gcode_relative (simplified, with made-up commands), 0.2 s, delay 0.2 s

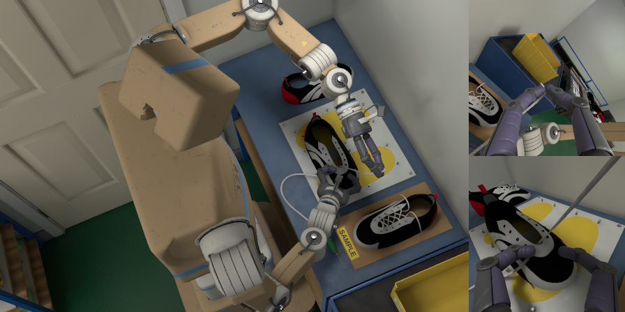R 416 -7 52, 61 64 -46, 68 -73 -12, 33, tips 0 -25 129, 0 25 131. L 423 -149 356, 2 -95 -30, -59 -26 77, 0, tips 0 5 147, 0 -9 148. Base. Camera 51 -580 1660, 5 43 -90, 92 -37 -12

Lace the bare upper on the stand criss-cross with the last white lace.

T1 G91 G1 X-2.2 Y-1.8 Z2.6 A0.0 B0.0 C0.0 S35.3
T2 G91 G1 X0.2 Y6.7 Z0.9 A0.0 B0.0 C0.2 S0.0
